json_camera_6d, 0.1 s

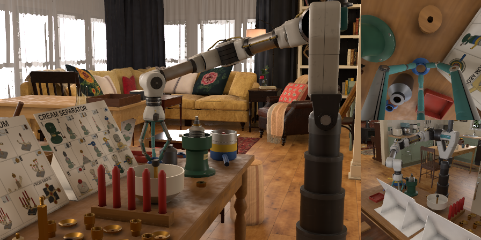R -99 145 1777, 1 99 15, -93 -5 36, 30, tips 0 -22 199, 19 11 199, -18 11 199. Base. Camera 457, -1 -99 -15
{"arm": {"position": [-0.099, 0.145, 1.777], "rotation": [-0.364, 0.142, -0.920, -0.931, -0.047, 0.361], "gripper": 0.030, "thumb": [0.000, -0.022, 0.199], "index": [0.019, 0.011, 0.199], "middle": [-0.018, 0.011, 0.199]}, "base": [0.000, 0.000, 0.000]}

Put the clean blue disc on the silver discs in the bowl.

{"arm": {"position": [-0.090, 0.082, 1.765], "rotation": [-0.364, 0.142, -0.920, -0.931, -0.045, 0.361], "gripper": 0.015, "thumb": [0.000, -0.011, 0.196], "index": [0.003, 0.003, 0.194], "middle": [-0.004, 0.002, 0.194]}, "base": [0.000, 0.000, 0.000]}
